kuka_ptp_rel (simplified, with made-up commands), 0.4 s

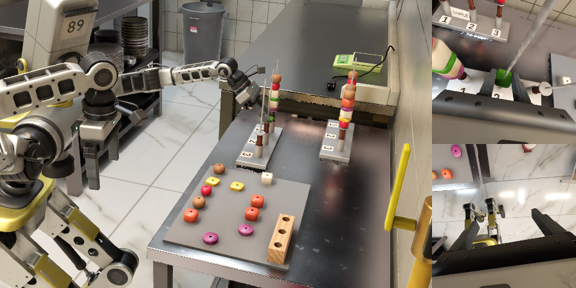R joints 7 129 27 114 -40 99 -144, 278 -292 276, 0 0 -100, 0 -100 0, 110. L joints 63 65 -46 88 -108 63 7, 595 406 122, 71 -11 -69, -16 -99 0, 32. Torso joints 237. Base. Camera 603 -1158 812, -10 88 -46, 99 14 5

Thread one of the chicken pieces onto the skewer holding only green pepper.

R: PTP_REL {A1 0.21, A2 -0.17, A3 -0.08, A4 0.12, A5 -0.05, A6 0.07, A7 0.04}
L: PTP_REL {A1 0.56, A2 -0.07, A3 0.16, A4 0.04, A5 0.06, A6 0.76, A7 -0.01}
L: GRIP(48.4)
